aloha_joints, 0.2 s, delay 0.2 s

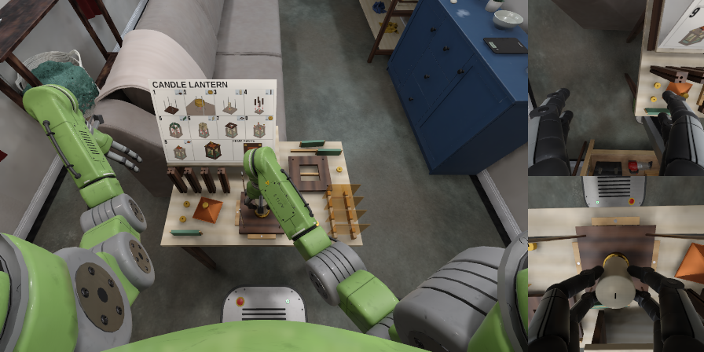R joints -30 -12 52 58 139 121 79, 434 8 913, 0 0 -100, 0 100 0, 31, tips 19 -24 146, 18 23 146, -18 22 146, -18 -23 146. L joints 33 29 16 74 106 164 163, 508 480 1046, 0 0 -100, 0 -100 0, 126, tips 18 74 147, 18 -74 147, -18 -74 147, -18 74 147. Torso joints 844. Base. Camera 100 2 1674, 50 0 -87, 0 -100 0
[0.583, 0.501, 0.271, 1.288, 1.849, 2.858, 2.837, 1.00, 0.018, 0.074, 0.147, 0.018, -0.074, 0.147, -0.018, -0.074, 0.147, -0.018, 0.074, 0.147, -0.527, -0.214, 0.912, 1.007, 2.418, 2.107, 1.372, 0.25, 0.019, -0.024, 0.146, 0.018, 0.023, 0.146, -0.018, 0.022, 0.146, -0.018, -0.023, 0.146, 0.844, 0.000, 0.000, 0.000]

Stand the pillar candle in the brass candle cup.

[0.583, 0.500, 0.272, 1.288, 1.849, 2.858, 2.836, 1.00, 0.018, 0.074, 0.147, 0.018, -0.074, 0.147, -0.018, -0.074, 0.147, -0.018, 0.074, 0.147, -0.531, -0.223, 0.905, 1.022, 2.421, 2.085, 1.388, 0.13, 0.019, -0.014, 0.143, 0.018, 0.009, 0.141, -0.018, 0.009, 0.142, -0.018, -0.009, 0.141, 0.844, 0.000, 0.000, 0.000]
